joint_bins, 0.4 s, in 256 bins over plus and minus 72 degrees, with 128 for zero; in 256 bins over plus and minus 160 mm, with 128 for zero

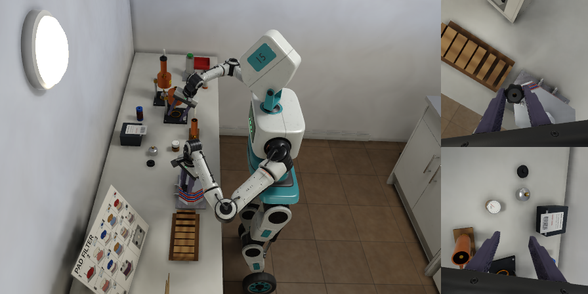R joints 77 63 -71 116 67 -87 151, 508 -302 202, 40 -5 -92, 90 -17 40, 60. L joints 62 40 -56 115 70 -109 104, 435 182 168, 11 0 -99, 64 -76 7, 37. Torso joints 399. Base. Camera 416 1392 1553, -7 -73 -68, -100 3 7

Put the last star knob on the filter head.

128 128 128 128 128 128 128 119 138 121 118 120 140 128 140 53 127 128 128 128
